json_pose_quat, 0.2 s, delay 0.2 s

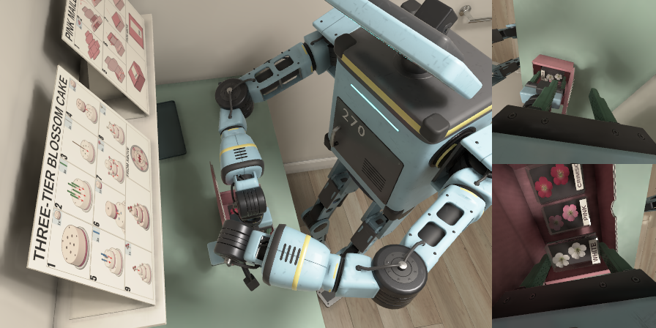R 428 -13 71, -1 1 -100, -96 29 1, 89. L 531 69 232, -8 -24 -97, 96 -27 -1, 60. Base. Camera 687 412 1184, -28 -49 -83, -87 50 0
{"right": {"position": [0.428, -0.013, 0.071], "rotation": [0.003, 0.595, -0.804, -0.006], "gripper": 0.089}, "left": {"position": [0.531, 0.069, 0.232], "rotation": [0.075, 0.790, 0.599, -0.105], "gripper": 0.060}, "base": [0.000, 0.000, 0.000]}

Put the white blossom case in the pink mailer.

{"right": {"position": [0.427, -0.018, 0.024], "rotation": [0.001, 0.595, -0.803, -0.006], "gripper": 0.086}, "left": {"position": [0.531, 0.069, 0.233]}}
